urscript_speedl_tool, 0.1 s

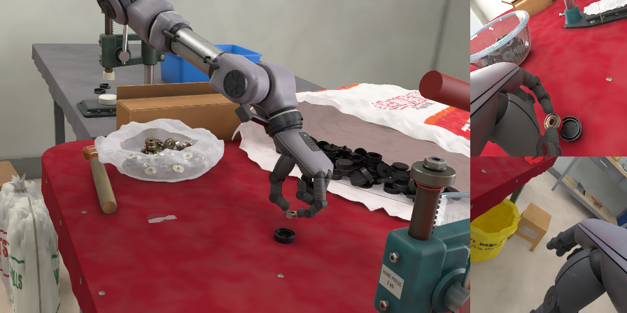R -290 372 474, 0 100 0, 43 0 -90, 96, tips 15 -12 123, 26 105 124, 5 106 125, -16 106 122, -40 102 103. L 127 386 781, -12 98 -17, -83 0 56, 9, tips 16 -28 109, 22 -60 110, 5 -44 69, -11 -41 61, -27 -38 56. Camera 1175, 3 35 94, 100 -8 0

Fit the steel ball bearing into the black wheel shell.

speedl(in_tool([0.000, 0.000, 0.000, 0.00, 0.00, 0.00]), a=5) # right
rq_move(0) # right
set_thumb([0.000, 0.000, 0.000]) # right
set_index([0.000, 0.000, 0.000]) # right
set_middle([0.000, 0.000, 0.000]) # right
set_ring([0.000, 0.000, 0.000]) # right
set_little([0.000, 0.000, 0.000]) # right
speedl(in_tool([0.036, 0.012, 0.059, 0.00, 0.00, 0.00]), a=5) # left
rq_move(255) # left
set_thumb([0.000, 0.000, 0.000]) # left
set_index([0.000, 0.000, 0.000]) # left
set_middle([0.000, 0.000, 0.000]) # left
set_ring([0.000, 0.000, 0.000]) # left
set_little([0.000, 0.000, 0.000]) # left
